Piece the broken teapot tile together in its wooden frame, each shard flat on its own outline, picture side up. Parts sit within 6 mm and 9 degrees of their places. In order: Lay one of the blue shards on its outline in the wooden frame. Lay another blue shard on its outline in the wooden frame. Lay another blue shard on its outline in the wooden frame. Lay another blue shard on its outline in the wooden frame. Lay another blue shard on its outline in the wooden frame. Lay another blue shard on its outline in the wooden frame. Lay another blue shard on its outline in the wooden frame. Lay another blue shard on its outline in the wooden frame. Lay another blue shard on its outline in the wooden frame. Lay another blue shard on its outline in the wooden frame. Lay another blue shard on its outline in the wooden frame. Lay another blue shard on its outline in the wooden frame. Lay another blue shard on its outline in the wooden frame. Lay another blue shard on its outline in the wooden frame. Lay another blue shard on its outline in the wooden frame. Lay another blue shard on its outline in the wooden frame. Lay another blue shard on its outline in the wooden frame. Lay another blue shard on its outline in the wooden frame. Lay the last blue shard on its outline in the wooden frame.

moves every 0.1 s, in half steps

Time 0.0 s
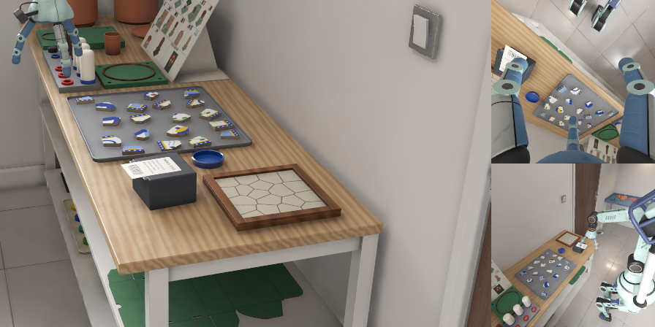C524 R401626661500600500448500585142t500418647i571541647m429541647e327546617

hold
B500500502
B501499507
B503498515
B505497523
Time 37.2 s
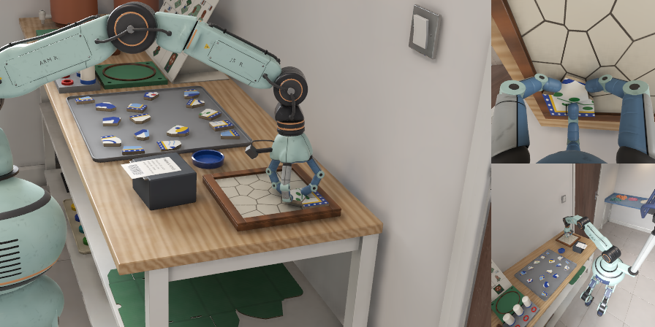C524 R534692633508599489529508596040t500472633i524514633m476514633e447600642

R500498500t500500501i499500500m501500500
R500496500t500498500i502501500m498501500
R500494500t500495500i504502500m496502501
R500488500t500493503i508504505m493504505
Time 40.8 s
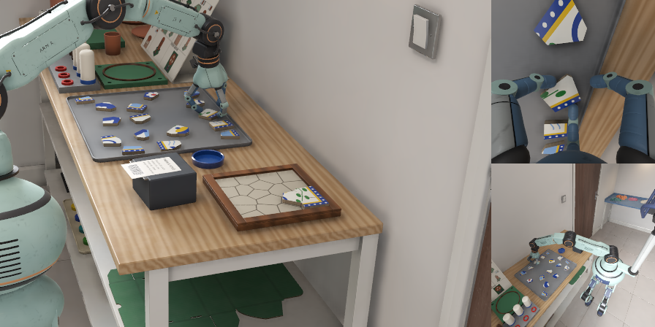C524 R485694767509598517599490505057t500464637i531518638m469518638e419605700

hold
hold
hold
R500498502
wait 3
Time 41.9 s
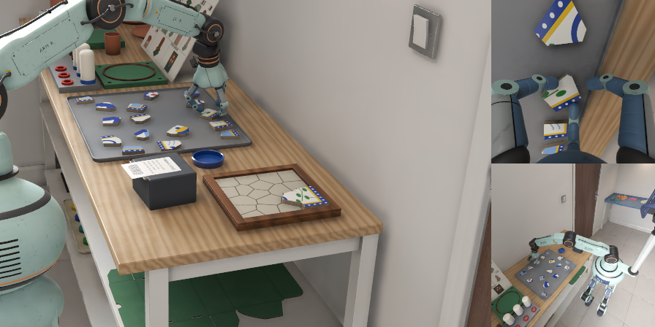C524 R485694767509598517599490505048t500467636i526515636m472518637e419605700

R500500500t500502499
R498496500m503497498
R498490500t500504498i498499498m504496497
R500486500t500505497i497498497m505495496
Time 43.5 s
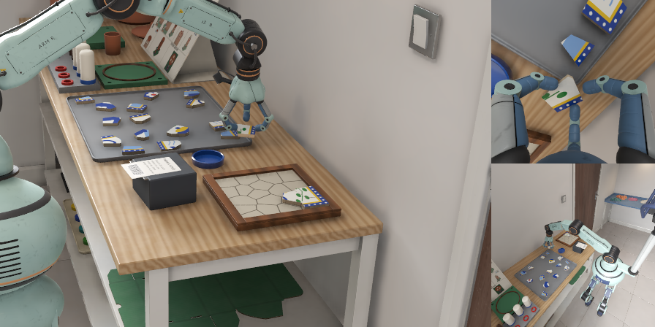C524 R510684713500598518587491549045t500467634i521512630m472520634e431592676

R554500384500472500500
R554500382500472500500
R554500382500472500500
R556500382500472500500
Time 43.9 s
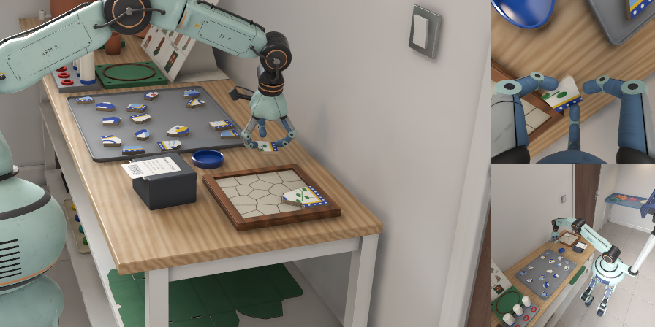C524 R522684687496598518575491566045t500467634i521512630m472520634e441597662

R556502382500472500500
R554504384500472500500
R548506397500474500500
R539508416500480500500
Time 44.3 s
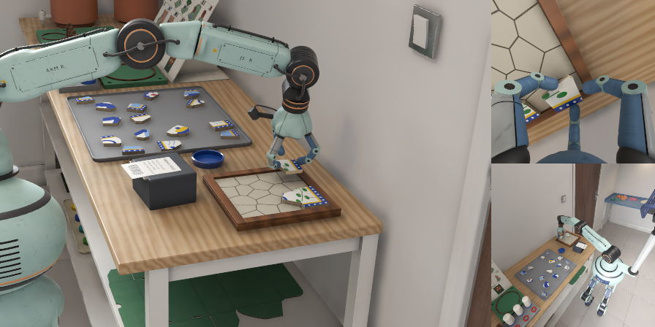C524 R531685666492598518561491579045t500467634i521512630m472520634e450610647

R528510439500486500500m506490496
R517508462500490500500
R509506481
hold
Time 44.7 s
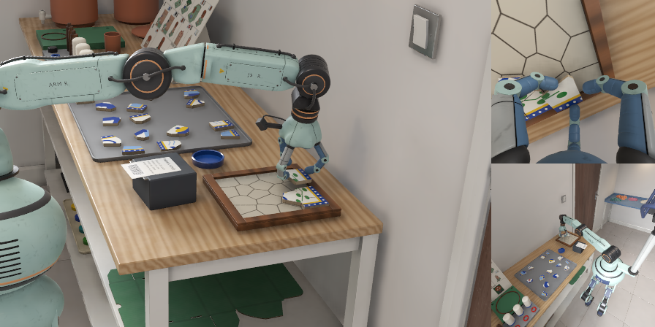C524 R536687656491598517555491583045t500467634i521512630m472519634e454624640

hold
hold
R502506500495504493500
R500514498491508489500
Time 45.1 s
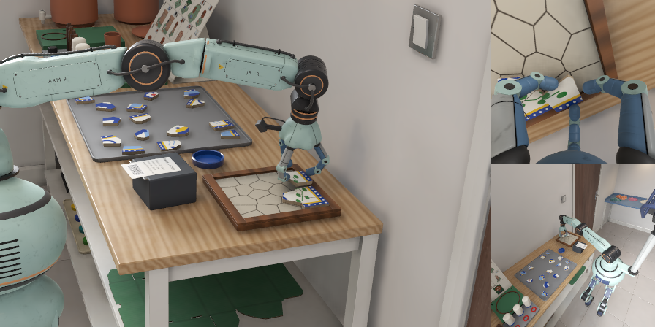C524 R536688656494599515556491582045t500467634i521512630m472519634e454620641

R496514497493506491500
R498514500
R502510500
R502506500m505489496
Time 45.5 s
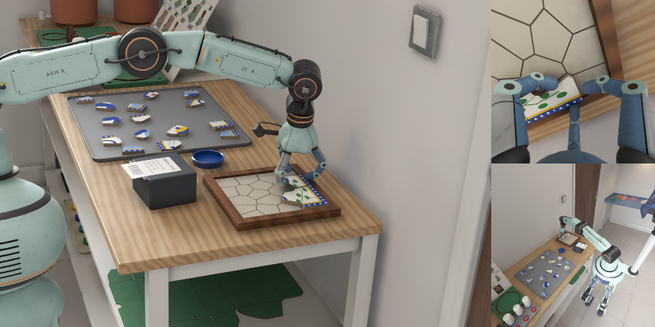C524 R536691655497599513557491581045t500467634i521512630m472519634e452614644

R500504500
hold
R502498500
hold
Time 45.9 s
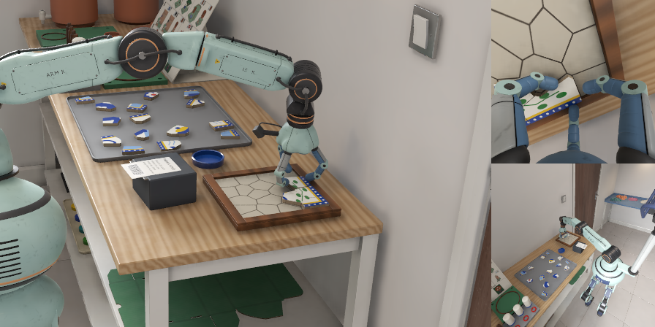C524 R536691655497599513557491581046t500467634i521512630m470519634e452614643

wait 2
Rt500504498m504495498
R500498500t500499500m501500500
R500496500t500498503i502501500m498501503
R500494500t500496505i504502500m496502505
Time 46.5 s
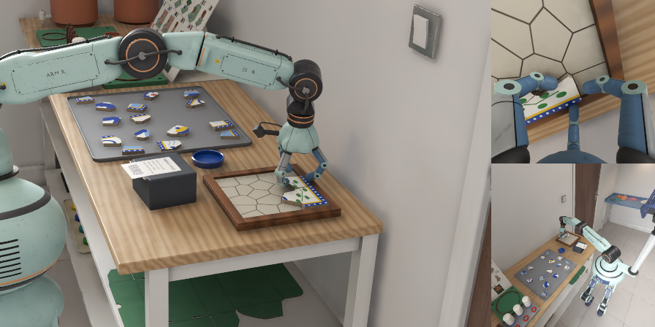C524 R536691655497599513557491581046t500466634i521512630m470519635e452614643

R500490500t500497503i507504504m497501503
R498486502t500499500i507505506m500499500
R491484509500498500500t500501499i506504506
R481484518500496500500
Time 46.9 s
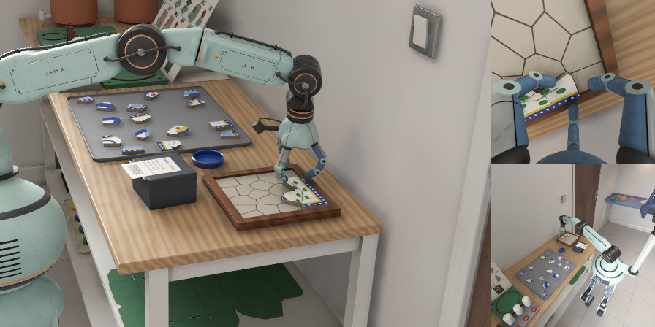C524 R535688656497599513557491582055t500464637i529517636m468519637e451611644

R467484536500492498500m501499500
R448484556500486498500
R430486573498482498500
R418494586498480498500i501501500
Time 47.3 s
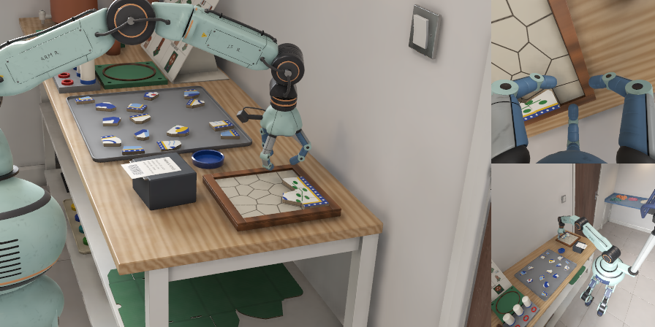C524 R525685667498599513549490587055t500465637i530517637m469518637e443596652

R413498591499478496500
R411498591498478498500
R413500589498478498500
R415500590498478498500
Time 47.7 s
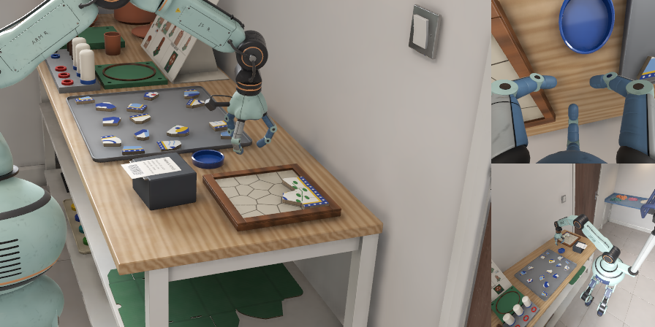C524 R506684688499599511533490594056t500465637i531518637m469518637e430582665

R413500591500480498500
R413500591500478498500
R413500589498478498500
R413502591498478498500
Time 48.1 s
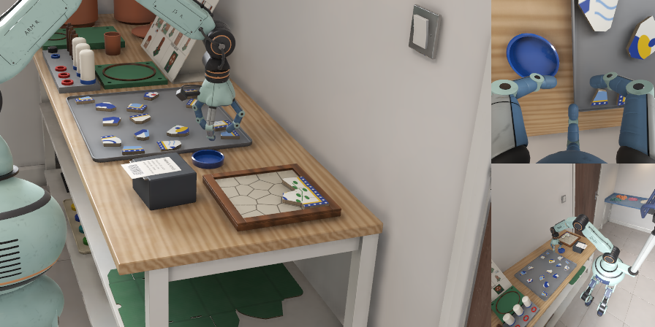C524 R487684707500600510517491598056t500465637i531518637m469518637e417576675

R415508590500478498500
R420514582500480500500
R434520568498484500500
R451526552500488500500
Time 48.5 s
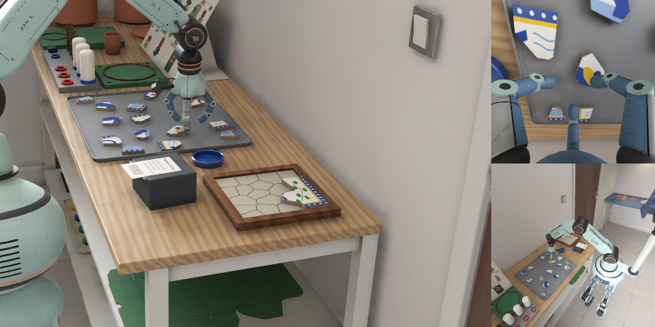C524 R471687724500600509504491600056t500465637i531518637m469518637e408574684

R469524532500492500500
R483518518500496500500
R493510507
hold
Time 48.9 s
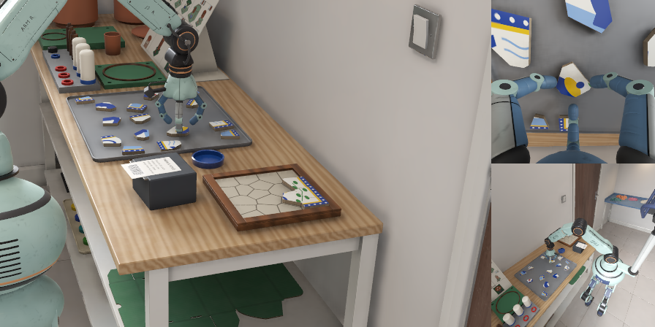C524 R465691730500600508499492600056t500465637i531518637m469518637e406576687

R500500500
hold
Rt500502499i498498497m502498497
R500502498t500501500i499499500m501499500
R501504496t500501500i499499500m501499500
R500512498t500501499i499500500m501500500
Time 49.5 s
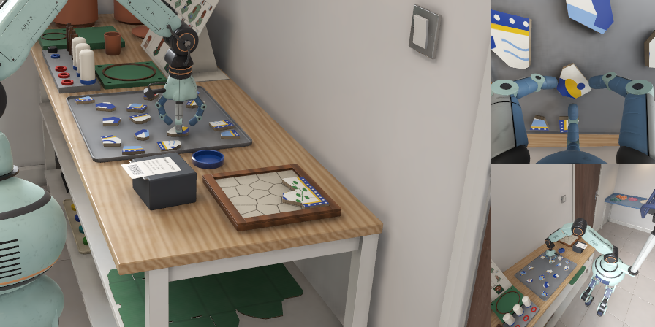C524 R465692730500600508499492600053t500466636i530517636m470517637e406576687

R500518500t500500501
R500516500t500500501
R500510500t500500501i499499499m500499499
R500506500t500501498i501500500m499500500
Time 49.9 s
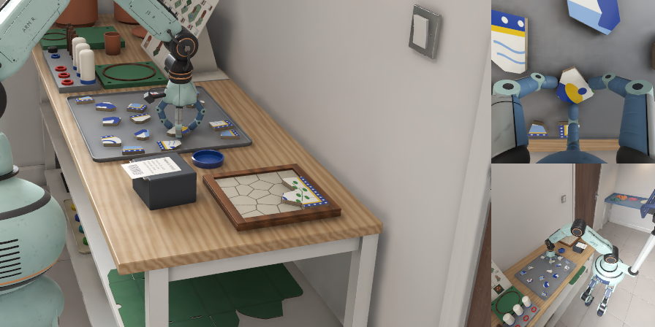C524 R465695730500600508499492600051t500466637i529517635m471517635e407577688

Ri500499500m499500500
Rm500500499
Ri499500500m501500500
Rt500502498i497499497m503498497
Rt500504498m504498498
Rt500504498i497498498m503498498
Rt500499501i501501500m499501500
Rt500500501i498499499m502499499
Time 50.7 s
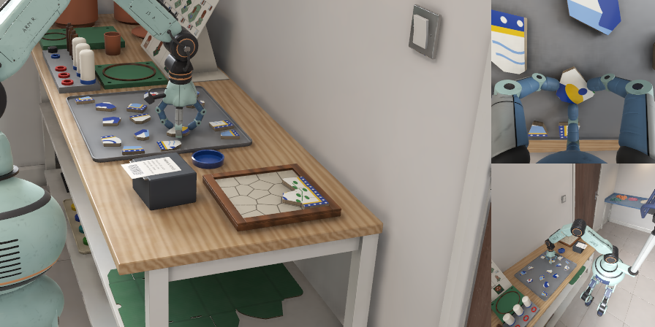C524 R465695730500600509499491600047t500468634i527516633m473516634e407578688

Rt500502500i496498499m504498499
Rm504498498
R500496500t500504497i495497498m505497497
R500494500i495497497m506497497
R500492500i494497497
